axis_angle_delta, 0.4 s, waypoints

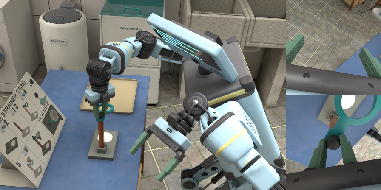R 533 85 220, 1 4 -100, -72 -69 -3, 26. L 337 487 391, 62 54 -56, 65 -76 -1, 110. Base. Camera 340 1121 1091, 2 -80 -59, -100 -5 3

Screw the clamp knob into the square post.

right position: 0.0 0.1 -0.1; rotation: 0.01 0.05 -1.00 48.0; gripper: 0.0
left position: 0.0 0.0 0.0
base: 0.0 0.0 0.0
